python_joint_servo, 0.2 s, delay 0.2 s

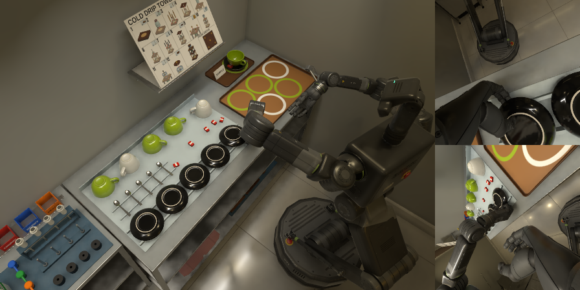R joints 70 34 -62 108 -69 49 -60, 411 79 252, -31 92 23, 26 31 -91, 31, tips 15 24 124, 21 70 126, 4 70 125, -12 70 122, -27 72 109. L joints -61 147 40 94 110 -55 -101, 519 263 40, 53 34 -78, 65 42 63, 29, tips 15 -27 123, 23 -71 124, 6 -71 124, -10 -42 56, -22 -41 51. Torso joints 245. Base. Camera -196 876 1284, 49 -31 -81, -54 -84 0
right.servo_j([1.215, 0.596, -1.080, 1.877, -1.200, 0.863, -1.045])
right.gripper.move(0.031)
right.move_thumb(0.015, 0.024, 0.124)
right.move_index(0.021, 0.070, 0.126)
right.move_middle(0.004, 0.070, 0.125)
right.move_ring(-0.012, 0.070, 0.122)
right.move_little(-0.027, 0.072, 0.109)
left.servo_j([-1.061, 2.560, 0.705, 1.635, 1.912, -0.955, -1.771])
left.gripper.move(0.029)
left.move_thumb(0.015, -0.027, 0.123)
left.move_index(0.023, -0.071, 0.124)
left.move_middle(0.006, -0.071, 0.124)
left.move_ring(-0.010, -0.042, 0.056)
left.move_little(-0.022, -0.041, 0.051)
torso.move(0.245)
base.move(0.000, 0.000, 0.000)

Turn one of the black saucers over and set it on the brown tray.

right.servo_j([1.008, 0.592, -1.044, 1.929, -1.152, 0.647, -1.018])
right.gripper.move(0.030)
right.move_thumb(0.015, 0.023, 0.124)
right.move_index(0.021, 0.069, 0.125)
left.servo_j([-1.002, 2.539, 0.734, 1.624, 1.966, -1.037, -1.818])
left.gripper.move(0.000)
left.move_thumb(0.019, -0.050, 0.116)
left.move_index(0.022, -0.054, 0.121)
left.move_middle(0.006, -0.055, 0.120)
left.move_ring(-0.011, -0.042, 0.056)
left.move_little(-0.021, -0.041, 0.051)
